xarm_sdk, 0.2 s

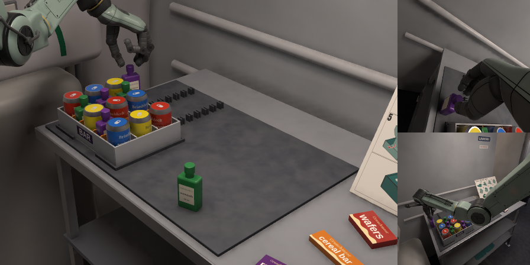R 762 32 985, 0 -1 -100, 68 -73 0, 26, tips 20 34 149, 31 79 150, 8 79 149, -13 49 80. Camera -464 -716 1556, 80 36 -49, 40 -91 -1
arm.set_servo_cartesian([762.0, 31.9, 985.3, 179.9, 0.3, 43.1])
arm.set_gripper_position(191)
arm.move_thumb(19.6, 33.8, 148.6)
arm.move_index(30.8, 78.9, 149.8)
arm.move_middle(8.3, 78.6, 149.4)
arm.move_ring(-13.5, 48.5, 79.6)

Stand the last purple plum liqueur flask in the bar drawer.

arm.set_servo_cartesian([762.1, 31.8, 971.1, 179.8, 0.2, 43.2])
arm.set_gripper_position(168)
arm.move_thumb(19.6, 36.8, 148.6)
arm.move_index(30.8, 76.4, 149.8)
arm.move_middle(8.3, 76.1, 149.4)
arm.move_ring(-13.5, 48.5, 79.8)
